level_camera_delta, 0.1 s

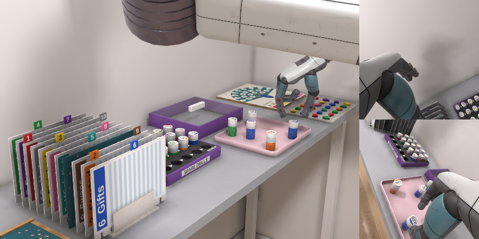R 326 440 1335, 0 100 0, -100 0 -1, 24, tips 22 27 153, 22 89 154, 9 55 93. L -92 0 1069, 0 100 0, 82 0 -57, 119, tips 22 14 152, 30 -130 154, 6 -130 154. Camera 1325, 0 33 94, 100 0 0

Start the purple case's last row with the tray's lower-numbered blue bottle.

R501508501500500500498t500502500i500498500m500500500 L501500500
